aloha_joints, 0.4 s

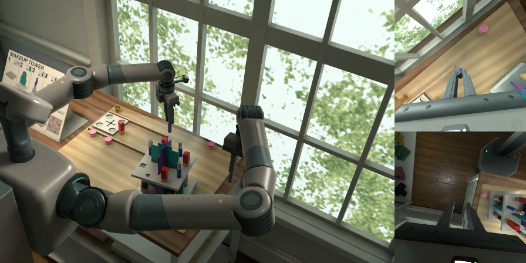R joints 128 70 -117 105 -73 101 33, 492 -482 278, -10 -1 -99, 0 100 -1, 36. L joints 92 -1 -97 43 95 -82 13, 792 -17 139, 8 -4 -100, -50 -87 0, 15. Torso joints 646. Base. Camera -517 -853 1372, 68 36 -64, 50 -86 5
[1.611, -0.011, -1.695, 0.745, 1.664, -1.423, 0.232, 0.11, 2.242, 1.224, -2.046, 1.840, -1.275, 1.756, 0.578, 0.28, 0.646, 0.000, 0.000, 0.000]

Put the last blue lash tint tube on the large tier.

[1.761, 0.050, -1.651, 0.905, 1.731, -1.544, 0.331, 0.07, 2.242, 1.223, -2.045, 1.840, -1.274, 1.756, 0.579, 0.28, 0.646, 0.000, 0.000, 0.000]
